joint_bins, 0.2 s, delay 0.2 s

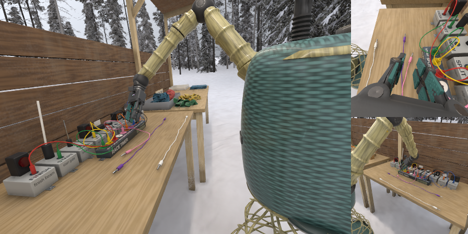R joints 149 20 5 108 30 -50 79, 703 -160 158, -1 68 -74, 96 -19 -19, 30. Torso joints 494. Base. Camera 251 591 368, 28 -92 -26, -96 -26 -9

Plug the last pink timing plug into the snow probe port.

109 152 153 141 146 167 95 69 128 128 128 128
